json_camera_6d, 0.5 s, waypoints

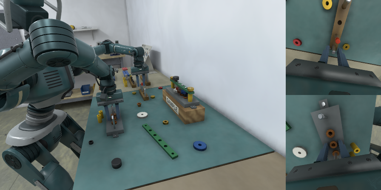R -136 100 722, 9 92 37, -97 16 -17, 33. L -12 -71 1040, 9 92 37, -97 16 -17, 26. Base. Camera 384, -8 -92 -37
{"right": {"position": [-0.136, 0.100, 0.722], "rotation": [0.214, 0.349, -0.912, -0.973, 0.161, -0.167], "gripper": 0.033}, "left": {"position": [-0.012, -0.071, 1.040], "rotation": [0.215, 0.349, -0.912, -0.973, 0.159, -0.168], "gripper": 0.026}, "base": [0.000, 0.000, 0.000]}

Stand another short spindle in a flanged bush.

{"right": {"position": [-0.136, 0.100, 0.723], "rotation": [0.214, 0.349, -0.912, -0.973, 0.161, -0.167], "gripper": 0.033}, "left": {"position": [-0.011, -0.069, 1.040], "rotation": [0.215, 0.348, -0.912, -0.973, 0.160, -0.168], "gripper": 0.000}, "base": [0.000, 0.000, 0.000]}
